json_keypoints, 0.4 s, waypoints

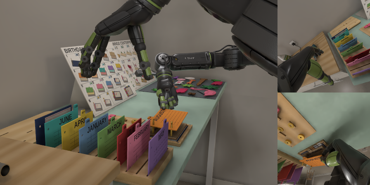R 454 -223 36, -24 95 -22, -13 -26 -96, 0, tips 15 41 124, 17 52 125, 7 45 63, -10 43 56, -22 42 51. L 457 239 240, 0 0 -100, -100 0 0, 96, tips 15 12 123, 21 -106 124, 4 -106 125, -13 -107 122, -28 -104 102. Base. Camera 261 763 331, 27 -93 -23, -96 -29 2
{"right": {"points": [482.8, -336.4, 63.1, 455.6, -220.4, 46.0, 453.1, -225.5, 26.8], "thumb": [15.0, 40.5, 123.5], "index": [16.5, 52.1, 125.3], "middle": [6.5, 45.3, 63.1], "ring": [-10.4, 43.3, 55.7], "little": [-21.8, 41.6, 51.0]}, "left": {"points": [457.0, 238.7, 360.2, 398.7, 238.7, 240.3, 514.7, 238.7, 240.0], "thumb": [15.1, 12.0, 123.1], "index": [21.1, -105.6, 124.2], "middle": [4.0, -106.2, 125.3], "ring": [-12.5, -106.9, 121.5], "little": [-28.1, -104.4, 102.2]}, "base": [0.0, 0.0, 0.000]}

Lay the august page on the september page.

{"right": {"points": [483.9, -336.8, 58.2, 456.8, -220.7, 41.1, 454.2, -225.8, 21.9], "thumb": [20.6, 63.7, 113.3], "index": [21.8, 29.1, 113.4], "middle": [6.5, 44.9, 63.3], "ring": [-10.6, 43.6, 55.3], "little": [-21.3, 41.5, 51.1]}, "left": {"points": [456.9, 238.8, 360.2, 398.6, 238.9, 240.3, 514.6, 238.9, 240.1]}, "base": [-0.1, 0.2, 0.000]}
